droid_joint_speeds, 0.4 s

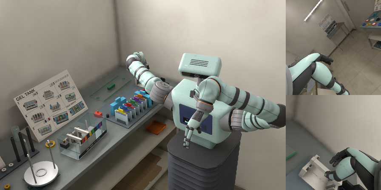R joints 112 128 106 54 -130 -38 51, -380 -695 978, 0 -14 -99, -100 -2 0, 24, tips 13 21 105, 18 58 106, 3 58 106. L joints 135 73 -81 96 138 -112 90, 453 187 1352, 0 0 -100, -100 0 0, 81, tips 13 10 103, 18 -89 104, 3 -90 105. Torso joints 264. Base. Camera 1356 685 2203, -66 -53 -54, -60 80 -4

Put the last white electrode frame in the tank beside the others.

[0.18, 0.08, -0.07, -0.04, -0.14, 0.12, 0.07, 0.85, 0.000, 0.016, 0.000, 0.000, -0.018, 0.000, 0.000, -0.016, 0.000, 0.00, 0.00, 0.00, 0.00, 0.00, 0.00, 0.00, 0.00, 0.000, 0.000, 0.000, 0.000, 0.000, 0.000, 0.000, 0.000, 0.000, 0.000, 0.000, 0.000, 0.000]
